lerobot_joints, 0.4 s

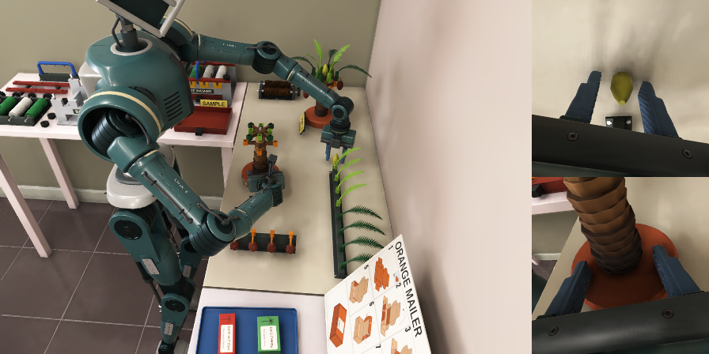R joints 51 28 -92 89 -51 33 -89, 346 81 903, -20 89 -40, 97 22 0, 70. L joints 78 18 -109 44 98 -66 100, 599 206 881, 0 1 -100, 96 -28 0, 43. Torso joints 500. Base. Camera 429 -978 1823, -5 75 -66, 100 7 0
{"right_j1.pos": 50.6, "right_j2.pos": 27.9, "right_j3.pos": -91.5, "right_j4.pos": 89.0, "right_j5.pos": -50.5, "right_j6.pos": 33.0, "right_j7.pos": -88.6, "right_grip.pos": 63, "left_j1.pos": 78.0, "left_j2.pos": 17.9, "left_j3.pos": -109.1, "left_j4.pos": 43.6, "left_j5.pos": 98.4, "left_j6.pos": -66.1, "left_j7.pos": 99.6, "left_grip.pos": 39, "t1.pos": 500.4, "forward.pos": 0.0, "left.pos": 0.0, "turn_left.pos": 0.0}

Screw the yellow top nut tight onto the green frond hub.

{"right_j1.pos": 50.9, "right_j2.pos": 27.7, "right_j3.pos": -92.9, "right_j4.pos": 88.2, "right_j5.pos": -51.7, "right_j6.pos": 32.4, "right_j7.pos": -87.9, "right_grip.pos": 63, "left_j1.pos": 77.4, "left_j2.pos": 17.4, "left_j3.pos": -108.9, "left_j4.pos": 42.4, "left_j5.pos": 98.4, "left_j6.pos": -65.9, "left_j7.pos": 98.8, "left_grip.pos": 39, "t1.pos": 499.6, "forward.pos": 0.0, "left.pos": -0.2, "turn_left.pos": 0.0}
